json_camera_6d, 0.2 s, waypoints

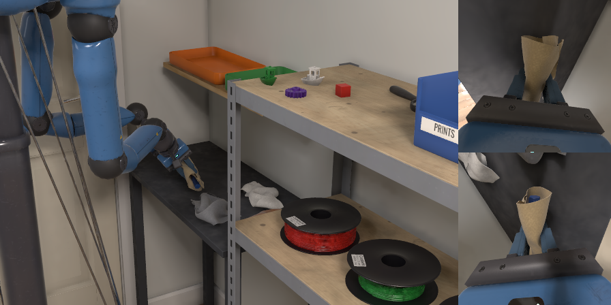R -131 66 2145, 44 61 66, -74 66 -11, 25. L -179 31 2239, 56 71 42, 75 -66 11, 36. Base. Camera 899, 0 -93 -36
{"right": {"position": [-0.131, 0.066, 2.145], "rotation": [0.500, 0.444, -0.743, -0.744, 0.659, -0.107], "gripper": 0.025}, "left": {"position": [-0.179, 0.031, 2.239], "rotation": [-0.354, -0.254, 0.900, 0.746, -0.657, 0.108], "gripper": 0.036}, "base": [0.000, 0.000, 0.000]}

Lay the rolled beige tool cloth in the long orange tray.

{"right": {"position": [-0.131, 0.066, 2.145], "rotation": [0.501, 0.443, -0.743, -0.744, 0.659, -0.110], "gripper": 0.019}, "left": {"position": [-0.179, 0.031, 2.239], "rotation": [-0.355, -0.253, 0.900, 0.744, -0.659, 0.108], "gripper": 0.031}, "base": [-0.005, 0.000, 0.000]}
